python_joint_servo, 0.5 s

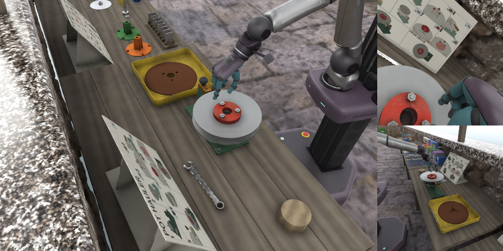R joints 0 19 12 87 -3 37 -3, 612 115 977, 0 0 -100, 97 24 0, 21, tips 18 27 118, 15 83 129, 6 43 74, -10 40 66, -22 39 60. Torso joints 536. Base. Camera 916 874 1674, -16 -66 -73, -98 22 1
arm.servo_j([0.007, 0.336, 0.216, 1.525, -0.047, 0.641, -0.044])
arm.gripper.move(0.021)
arm.move_thumb(0.018, 0.027, 0.118)
arm.move_index(0.015, 0.083, 0.129)
arm.move_middle(0.006, 0.043, 0.074)
arm.move_ring(-0.010, 0.040, 0.066)
arm.move_little(-0.022, 0.039, 0.060)
torso.move(0.536)
base.move(0.000, 0.000, 0.000)

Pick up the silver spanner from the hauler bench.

arm.servo_j([0.006, 0.336, 0.216, 1.525, -0.048, 0.641, -0.043])
arm.gripper.move(0.072)
arm.move_thumb(0.015, -0.012, 0.123)
arm.move_index(0.015, 0.106, 0.124)
arm.move_middle(0.006, 0.044, 0.074)
arm.move_little(-0.021, 0.039, 0.060)
